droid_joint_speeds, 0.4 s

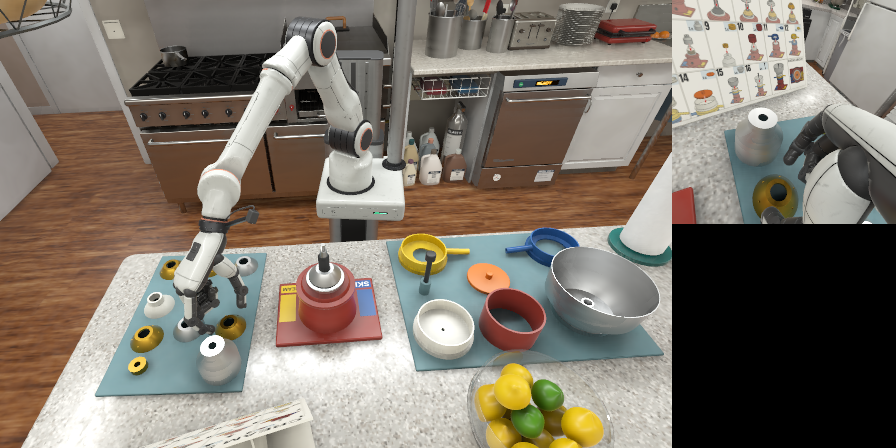R joints 30 22 105 35 22 -28, 678 -245 975, 18 29 -94, 82 -58 -2, 40, tips 21 24 169, 21 109 171, 9 62 105, -14 57 94, -30 55 85. Torso joints 529. Base. Camera 1152 64 1653, -76 -9 -64, -9 100 -3

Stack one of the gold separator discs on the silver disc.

[0.01, 0.10, 0.03, 0.33, -0.11, -0.30, 0.70, 0.000, 0.000, 0.000, 0.000, 0.000, 0.000, 0.000, 0.000, 0.000, 0.000, 0.000, 0.000, 0.000, 0.000, 0.000, 0.000, 0.000, 0.000, 0.000]
